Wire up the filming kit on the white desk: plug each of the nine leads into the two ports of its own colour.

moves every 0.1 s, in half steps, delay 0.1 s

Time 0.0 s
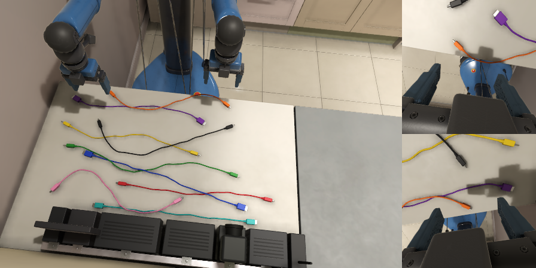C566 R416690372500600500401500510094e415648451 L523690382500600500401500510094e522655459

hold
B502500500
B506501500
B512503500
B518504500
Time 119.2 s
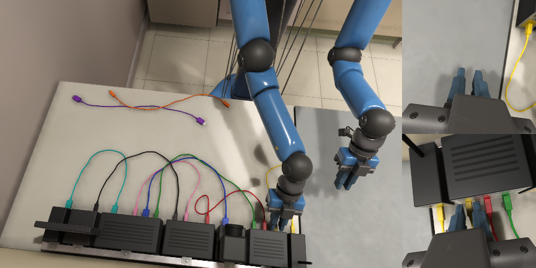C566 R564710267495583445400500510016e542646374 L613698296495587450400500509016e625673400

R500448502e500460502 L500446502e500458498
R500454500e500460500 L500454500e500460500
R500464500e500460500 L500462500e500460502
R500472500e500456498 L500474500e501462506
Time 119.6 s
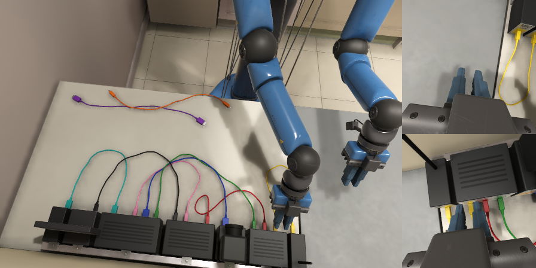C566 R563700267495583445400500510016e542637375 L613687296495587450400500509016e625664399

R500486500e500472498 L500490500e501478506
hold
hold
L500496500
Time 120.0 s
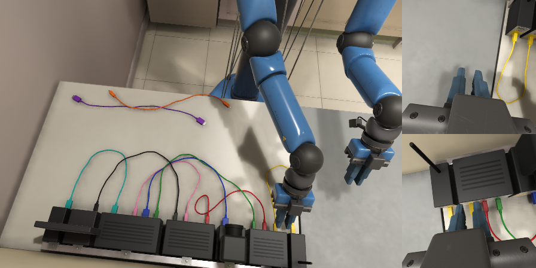C566 R563696267495583445400500510016e542631374 L613684296495587450400500509016e625658400

hold
R498500502
R493500509500508500500 L497498508500496500500
R483498522502516500500 L492498515500494500500
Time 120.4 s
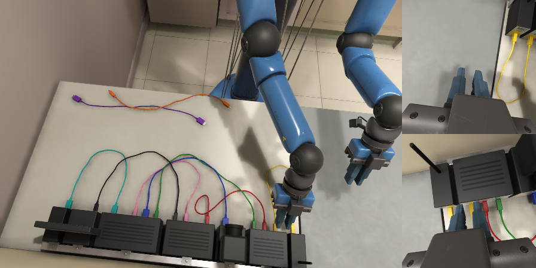C566 R563696267495583445400500510016e542632374 L613684296495587450400500509016e625658400

R467498541502524500500 L487500527500490500500
R453498555502532500500 L480500538502486500500
R446500564502534498500 L477500546502486500500
R442502568502534498500 L476502548500486500500
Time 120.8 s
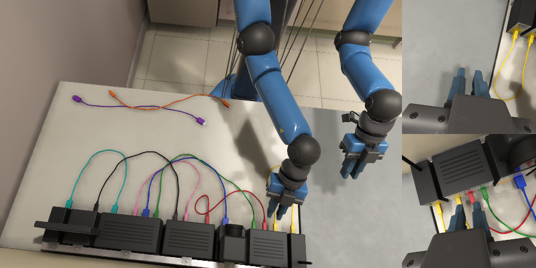C566 R557696275485584448404500528016e540640382 L610684301499587451400500502016e624660404

R440506570502536500500 L476512548502486500500
R442510568502536500500 L476520548502486500500
R444514566502536498500 L479526544502486500500
R449514561502534498500 L481526540502486500500
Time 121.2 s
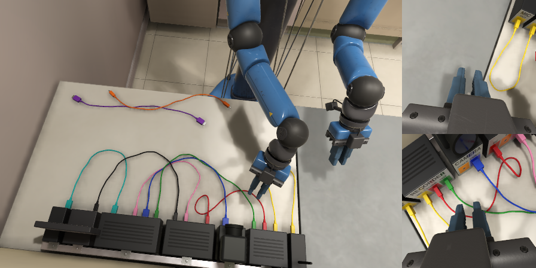C566 R544697291473585454415501552016e536649394 L605686312504587452400500491016e624661413

R463510544502528500500 L484520530500488500500
R477506526502520500500 L490512519500492500500
R491502511
R498502504 L500502500
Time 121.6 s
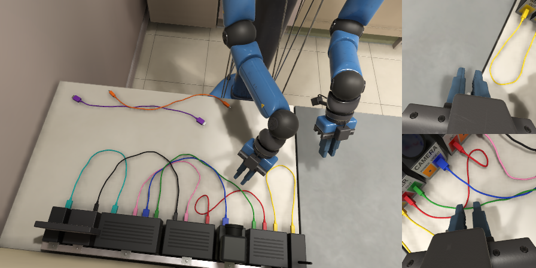C566 R535700301465586462428501569016e533653399 L602691319509588453402500482016e624662418

hold
hold
B500499500
B500493500
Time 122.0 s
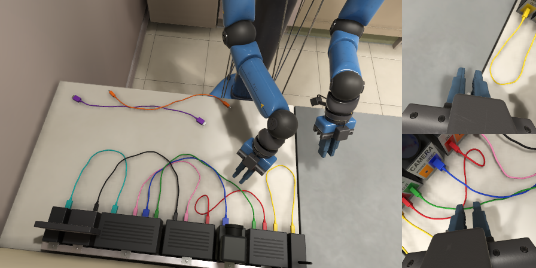C566 R535700301464586463428500569016e533653400 L602691319509588453402500482016e624662418

R500498500500502500500 B500482500
B500470500
B500460501
B500452501
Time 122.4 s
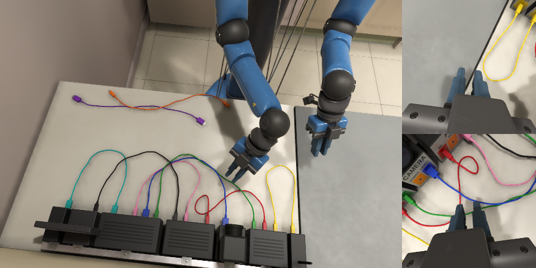C566 R527700302463585463429500570016e526653400 L594691320508588453402499482016e617662419

B500447500
B500447500
B500451501
B500457501
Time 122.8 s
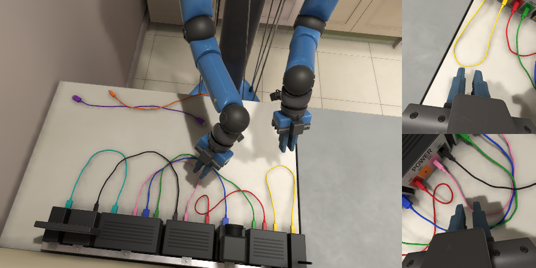C566 R502700305464586463429501570016e503653403 L569691323509588453402500481016e595662421

B500466500
L506500501 B500477500
B500488500
hold
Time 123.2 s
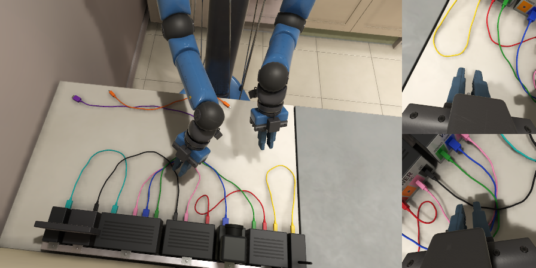C566 R488700306465586463428501570016e487653404 L555691324509588453402500481016e579662423

hold
hold
hold
hold
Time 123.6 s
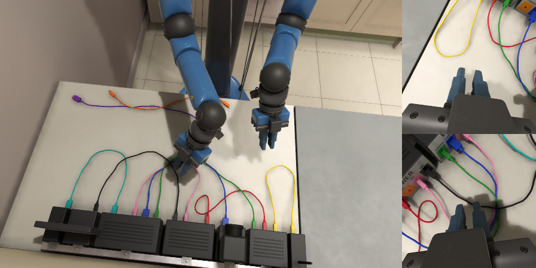C566 R490700306464586463428500570016e487653404 L557691324509588453402500481016e578662423

R494500503500502500505 L494498501500500500505 B500500500
R491500509500508500500 L495498507500496500500
R486500520500516498500 L496500514500492500500
R471498539502526498500 L491502525502490500500
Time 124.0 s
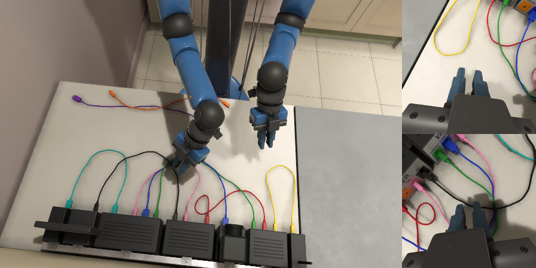C566 R488700308463586465432501573016e487653405 L555691325510588453402500479016e578662424

R455498555502534498500 L482500538502488500500
R445500562502536498500 L477498544500484500500
R440500568502536498500 L474498547500484500500
R440500568500536498500 L474500547502486500500
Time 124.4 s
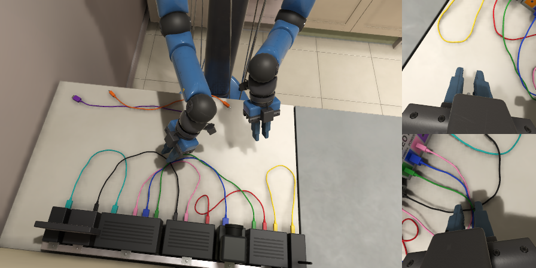C566 R478700320457587476452500588021e484656410 L552691333515588455405500469021e579663427

R442500568500538498500 L477500546502484500500
R444500568502538498500 L479500544502484502500
R444502566502536498500 L479502544502486502500
R444504568502538498500 L477506546502486500500
